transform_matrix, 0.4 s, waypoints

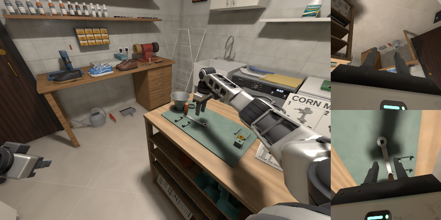R 519 -500 950, 0 1 -100, -23 97 1, 40. L 510 178 1007, 60 -10 -79, 51 81 28, 46. Base. Head -30 34. Camera 117 -44 1350, 72 -41 -56, -50 -87 0
right matrix: -0.974 -0.227 -0.001 0.519 -0.227 0.974 0.006 -0.500 0.000 0.006 -1.000 0.950; gripper: 0.040
left matrix: -0.615 0.511 0.600 0.510 0.575 0.812 -0.101 0.178 -0.539 0.283 -0.793 1.007; gripper: 0.046
base: 0.000 0.000 0.000
head: -0.525 0.595

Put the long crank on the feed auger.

right matrix: -0.974 -0.228 -0.001 0.519 -0.228 0.974 -0.001 -0.501 0.001 -0.001 -1.000 0.882
left matrix: -0.615 0.511 0.600 0.510 0.575 0.812 -0.102 0.178 -0.539 0.283 -0.793 1.007
